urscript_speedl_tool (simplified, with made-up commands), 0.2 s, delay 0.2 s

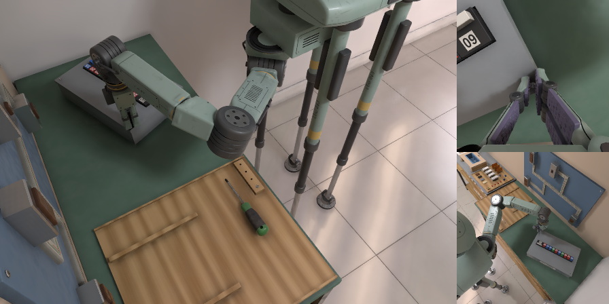R -300 829 740, 0 100 0, 43 0 -91, 7. Base. Camera 923, -1 80 60, 100 1 0

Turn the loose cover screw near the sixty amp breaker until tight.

speedl(in_tool([0.000, 0.007, 0.000, -0.01, 0.00, 1.27]), a=5)
rq_move(255)
set_base([0.000, 0.000, 0.00])
